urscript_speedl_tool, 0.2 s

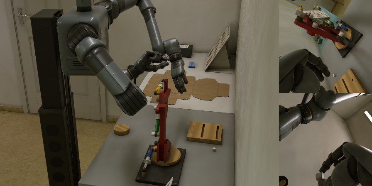R 108 507 1476, 94 -14 -32, 18 -57 80, 2, tips 16 33 123, 25 60 125, 6 44 66, -13 42 58. L 201 685 1589, 41 91 -10, 17 4 99, 30, tips 17 -23 123, 26 -70 125, 6 -70 124, -13 -40 66. Base. Camera 907, -1 41 91, 100 1 0

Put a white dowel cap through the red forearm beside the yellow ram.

speedl(in_tool([0.103, -0.118, -0.220, -0.24, -0.72, -0.07]), a=5) # right
rq_move(255) # right
set_thumb([0.000, 0.000, 0.000]) # right
set_index([0.000, 0.000, 0.000]) # right
set_middle([0.000, 0.000, 0.000]) # right
set_ring([0.000, 0.000, 0.000]) # right
speedl(in_tool([0.000, 0.000, 0.000, 0.00, 0.00, 0.00]), a=5) # left
rq_move(175) # left
set_thumb([0.000, 0.000, 0.000]) # left
set_index([0.000, 0.000, 0.000]) # left
set_middle([0.000, 0.000, 0.000]) # left
set_ring([0.000, 0.000, 0.000]) # left
set_base([0.000, 0.000, 0.00])
